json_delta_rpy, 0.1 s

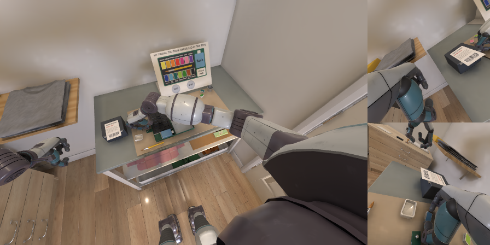R 599 108 14, 1 2 -100, 35 94 2, 17, tips 24 32 134, 26 84 135, 9 54 93. L 483 441 112, -1 0 -100, -100 -8 1, 17, tips 24 -32 133, 26 -84 135, 8 -54 93. Camera 100 -22 733, 53 -17 -83, -31 -95 0

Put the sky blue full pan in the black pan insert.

{"right": {"thumb": {"thumb_x": 0.0, "thumb_y": 2.1, "thumb_z": 0.0}, "index": {"index_x": 0.0, "index_y": -2.0, "index_z": 0.0}}}
